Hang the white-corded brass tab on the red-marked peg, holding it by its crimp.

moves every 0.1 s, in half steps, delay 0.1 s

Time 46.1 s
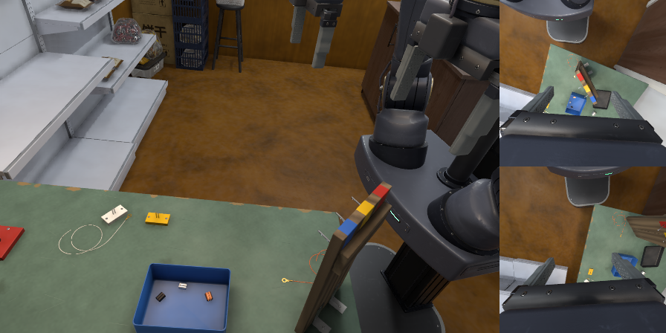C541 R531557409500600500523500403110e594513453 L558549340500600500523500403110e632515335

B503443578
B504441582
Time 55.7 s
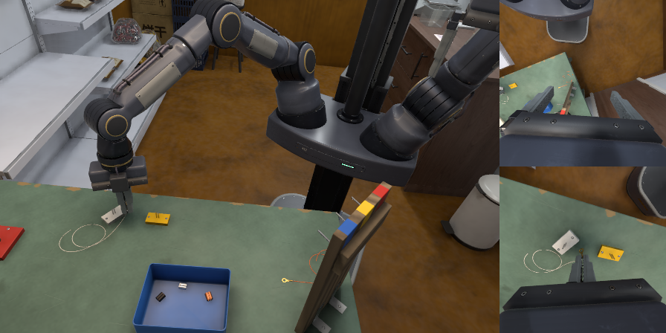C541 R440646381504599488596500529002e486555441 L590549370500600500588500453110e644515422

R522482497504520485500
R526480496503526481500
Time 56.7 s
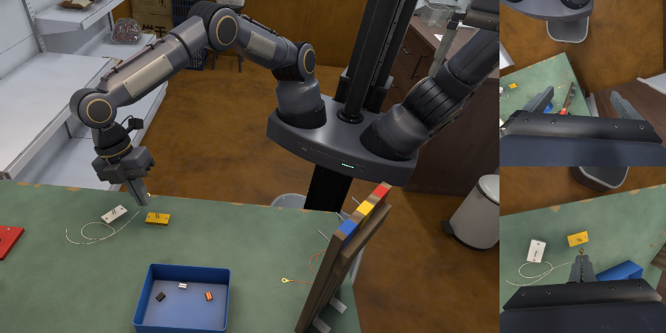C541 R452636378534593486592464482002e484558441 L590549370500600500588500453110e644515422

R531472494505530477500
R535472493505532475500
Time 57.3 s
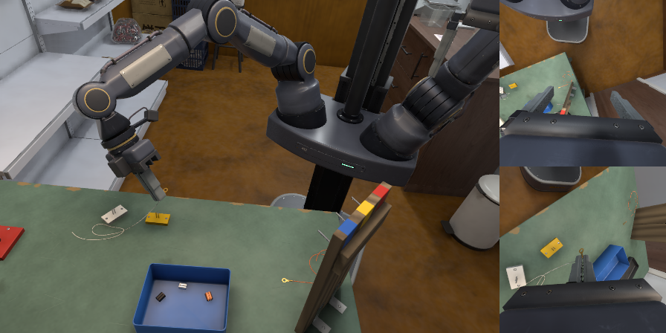C541 R462628375550583476569445452002e483554444 L590549370500600500588500453110e644515422

R545474490503530475500
R547472489503530475500e514470512
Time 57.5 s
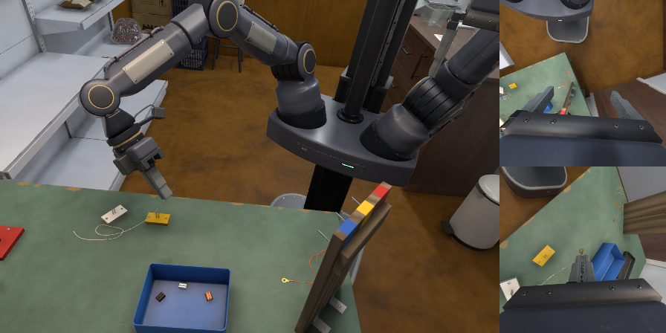C541 R467626374554579471558440444002e484552446 L590549370500600500588500453110e644515422

R551472489505532475500e516468512
R551472489505530477500
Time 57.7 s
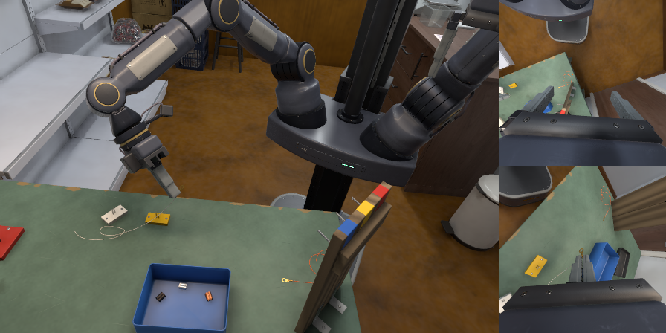C541 R471623373558574466545436438002e485548448 L590549370500600500588500453110e644515422

R555472488505530477500
R555472488505530477500
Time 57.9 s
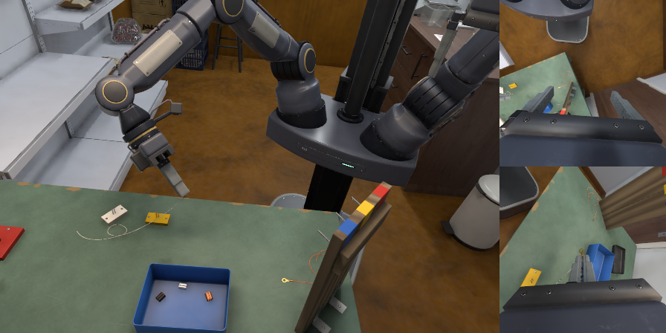C541 R477620372560570461532434432002e487545449 L590549370500600500588500453110e644515422

R557474488505532475500
R557474486503532475500
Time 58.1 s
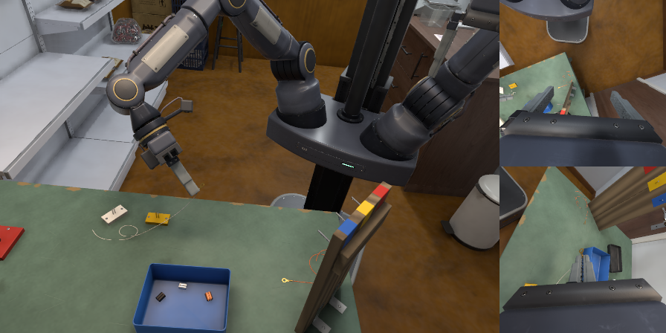C541 R482618370561566455519433428002e489541451 L590549370500600500588500453110e644515422

R559472486503532475500
R557472488505530477500
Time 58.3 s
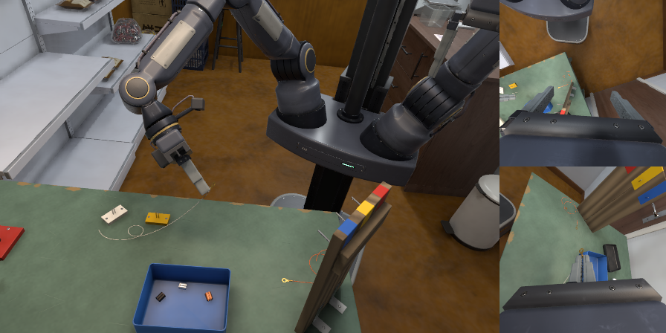C541 R488615368561561449504433426002e490538454 L590549370500600500588500453110e644515422

R557474488505530477500
R559474488505530477500
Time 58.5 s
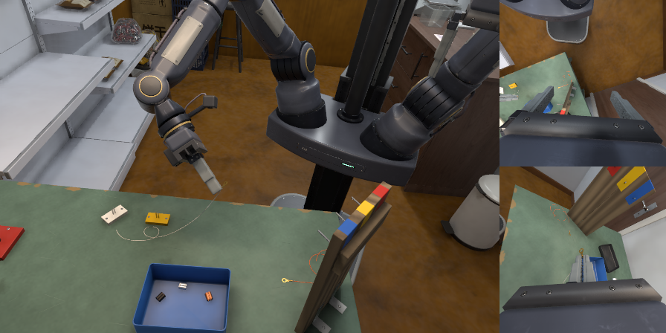C541 R494612367560557443490435425002e492535456 L590549370500600500588500453110e644515422

R557474488505530475500
R555474486505530475500
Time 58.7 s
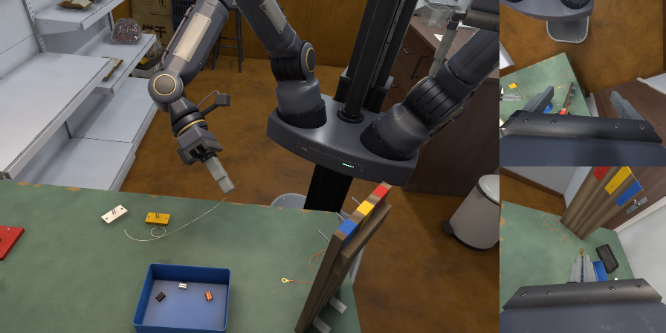C541 R500610365558553437476438426002e494532459 L590549370500600500588500453110e644515422

R555474486503530477500
R555474488503532477500
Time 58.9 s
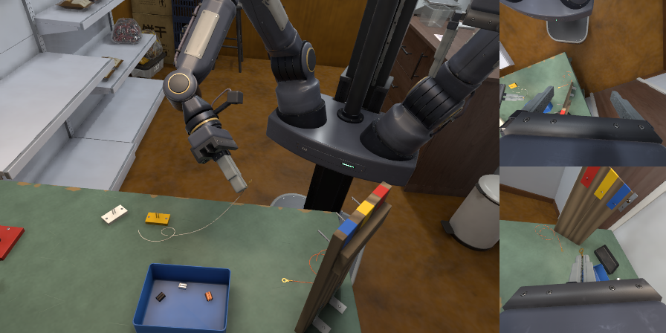C541 R506607364555548432462442428002e496530461 L590549370500600500588500453110e644515422

R555474488505532477500
R555474488505530477500
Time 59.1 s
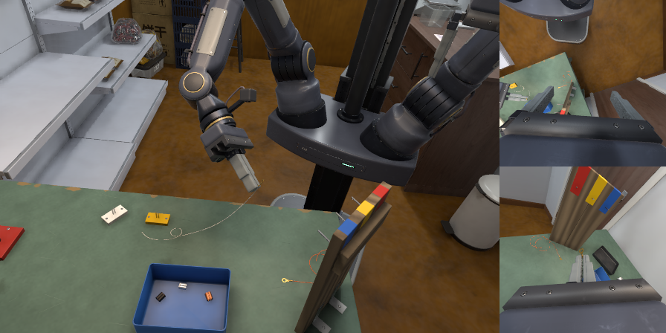C541 R512605362551545426450446432002e498527463 L590549370500600500588500453110e644515422

R559474486503530477500
R558474484503530477500e521488505
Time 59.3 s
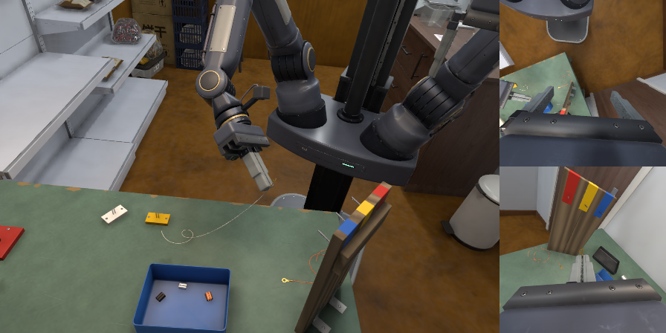C541 R516603361547543423441451436002e500526465 L590549370500600500588500453110e644515422

R566474479503528477500e526488496
R569474476503528479500
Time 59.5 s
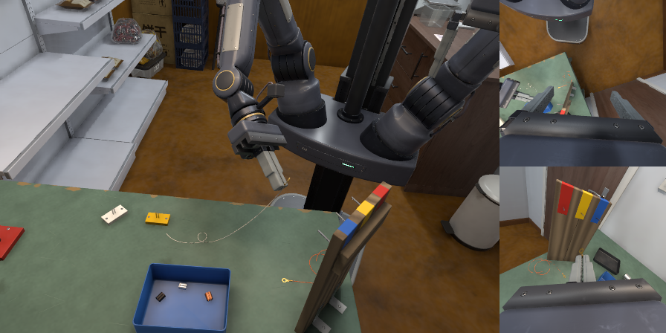C541 R522600359542540419430457443002e502524466 L590549370500600500588500453110e644515422

R569476476503526481500
R568478478503524481500
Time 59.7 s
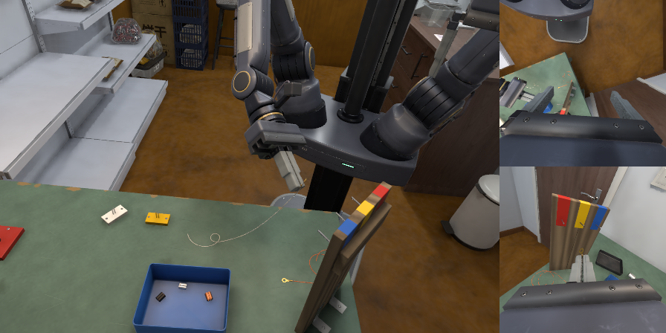C541 R530597356535538414420465451002e505523465 L590549370500600500588500453110e644515422

R550482483504518485500
R535486487503514490500
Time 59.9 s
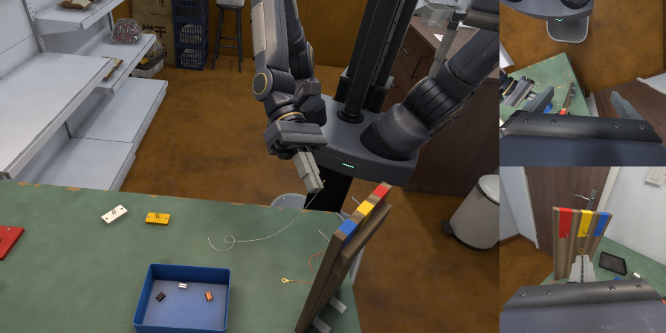C541 R536595354532537413415469456002e510521463 L590549370500600500588500453110e644515422

R517492494
hold
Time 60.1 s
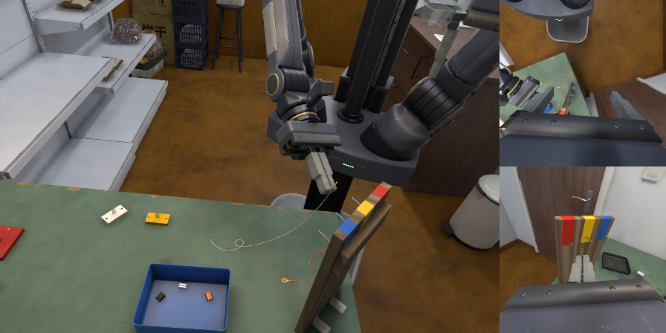C541 R542594352527537411411475462002e514520462 L590549370500600500588500453110e644515422

hold
hold
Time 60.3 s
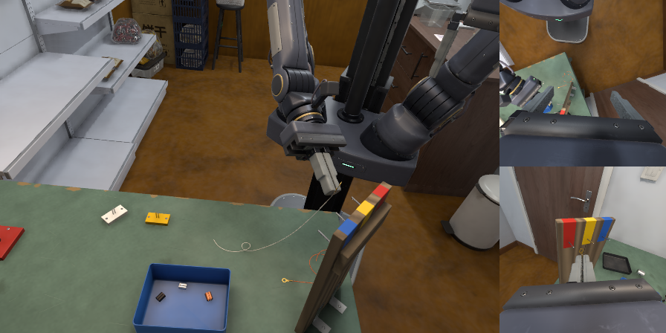C541 R543593351527537411410476463002e516520461 L590549370500600500588500453110e644515422

hold
hold
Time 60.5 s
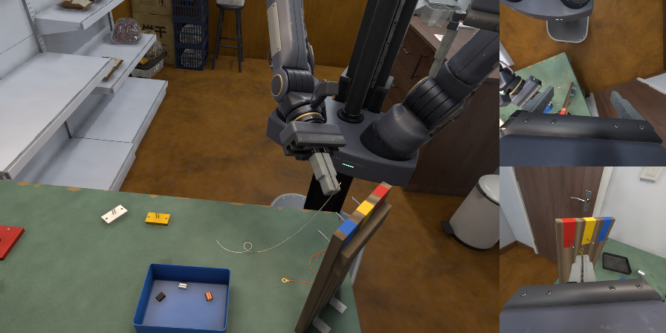C541 R542593351527537411410476463002e516520461 L590549370500600500588500453110e644515422

hold
hold
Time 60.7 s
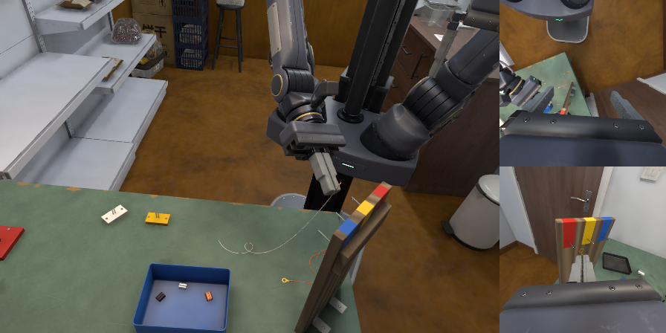C541 R542593351527537411410476463002e516520461 L590549370500600500588500453110e644515422

hold
hold
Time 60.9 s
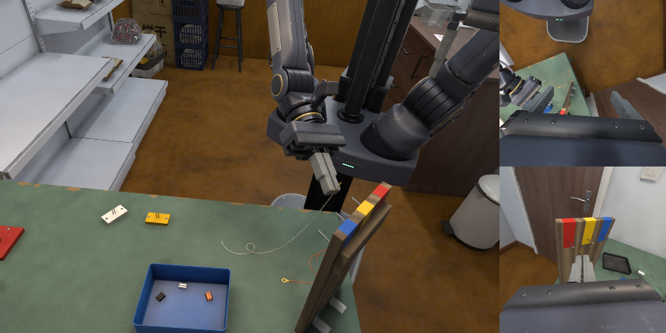C541 R542593351527537411410476463002e516520461 L590549370500600500588500453110e644515422

hold
hold
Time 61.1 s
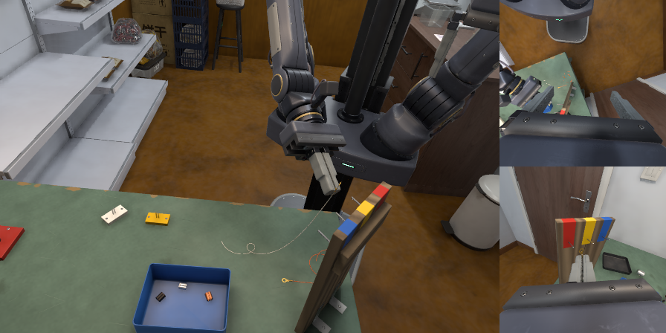C541 R542593351527537411410476463002e516520461 L590549370500600500588500453110e644515422

hold
hold
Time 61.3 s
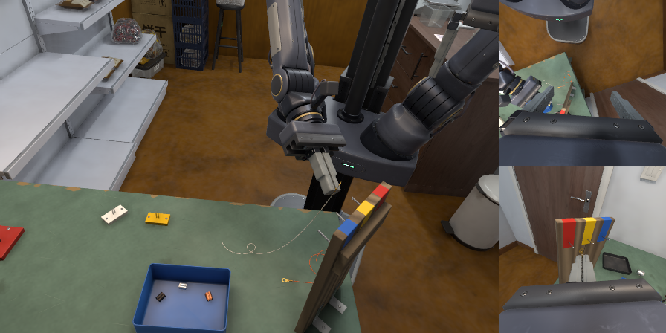C541 R542593351527537411410476463002e516520461 L590549370500600500588500453110e644515422

hold
hold
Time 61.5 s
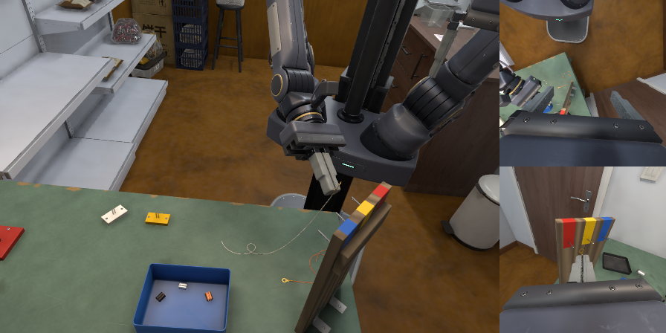C541 R542593351527537411410476463002e516520461 L590549370500600500588500453110e644515422

hold
hold
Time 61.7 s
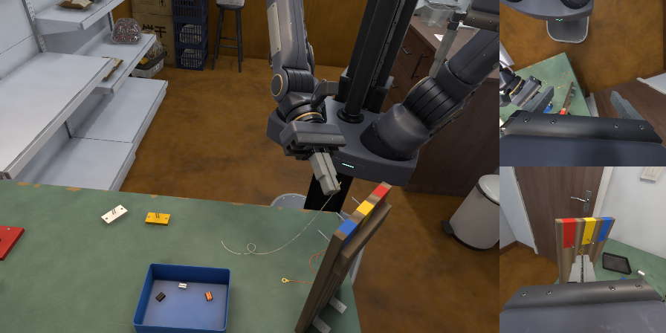C541 R542593351527537411410476463002e516520461 L590549370500600500588500453110e644515422

hold
hold
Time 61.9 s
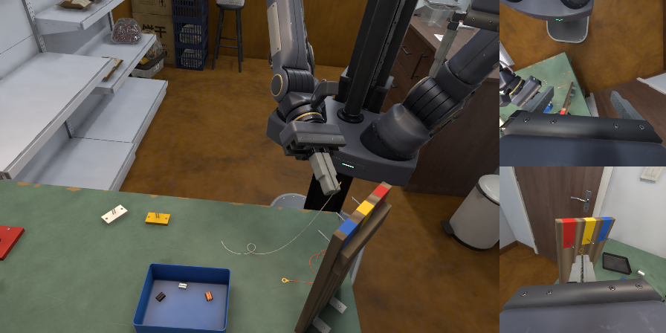C541 R542593351527537411410476463002e516520461 L590549370500600500588500453110e644515422

R510506497
R519512491
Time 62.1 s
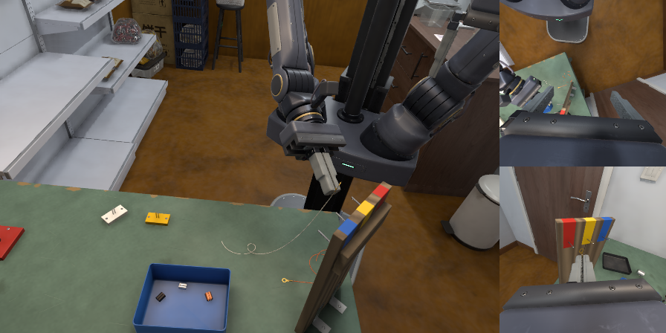C541 R542593351527537411410476463002e516520461 L590549370500600500588500453110e644515422

R521514489
R519512489
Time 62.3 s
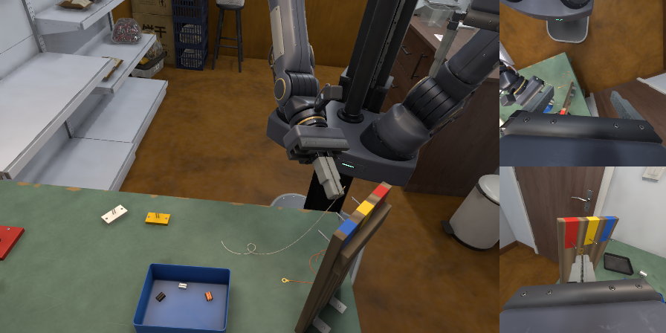C541 R545595350527537411410476463002e517520459 L590549370500600500588500453110e644515422

R515506492
R513504492
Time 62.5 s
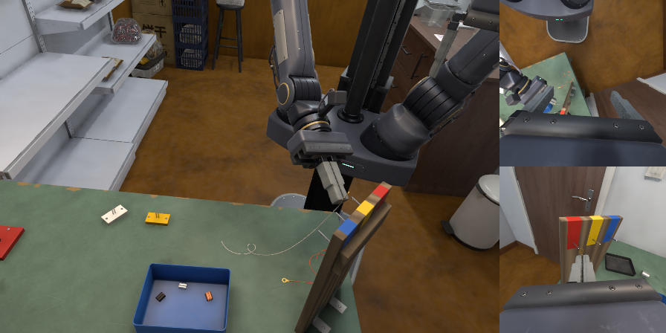C541 R546597349527537411410475463002e519521457 L590549370500600500588500453110e644515422

R515504490
R514504488
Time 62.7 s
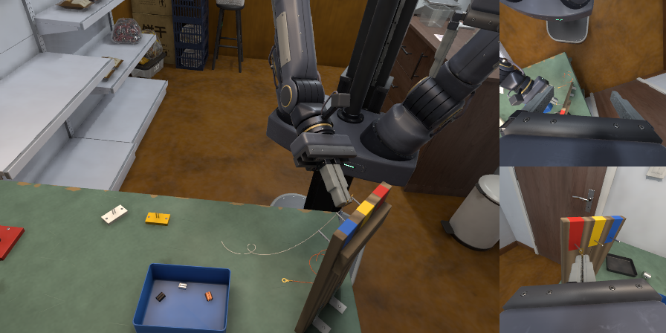C541 R548597348527537411410476463002e520521456 L590549370500600500588500453110e644515422

R516504486
R516504488
